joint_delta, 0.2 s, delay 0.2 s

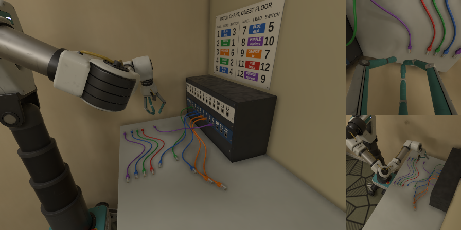R joints 60 18 -88 105 54 -67 -70, 505 172 917, 13 39 -91, -93 37 3, 15, tips 0 -29 199, 6 3 200, -6 3 200. Torso joints 481. Base. Camera 395 -685 1262, 22 89 -40, 96 -27 -6

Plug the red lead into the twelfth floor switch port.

R515505474517592521314499i500500500m500500500 B500500500
